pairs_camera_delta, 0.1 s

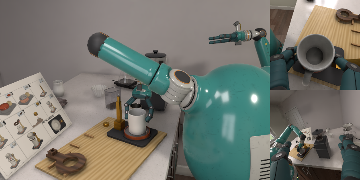R 440 -278 1259, -100 9 -2, -3 -6 100, 126, tips 0 -75 146, 12 74 147, -12 74 147. L 12 120 1031, -17 94 -31, -96 -9 26, 77, tips 0 49 146, 12 -45 147, -12 -45 147. Base. Camera 579, -1 -94 -35

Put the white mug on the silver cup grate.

R: position x=+0 y=+0 z=+0 | L: position x=+0 y=+0 z=+0 rotation rx=+0.0 ry=+0.0 rz=+0.1 grip=+6 thumb thumb_x=+0 thumb_y=+2 thumb_z=+0 index index_x=+0 index_y=-3 index_z=+0 middle middle_x=+0 middle_y=-4 middle_z=+0 | base forward=+0 left=+0 turn_left=+0.0
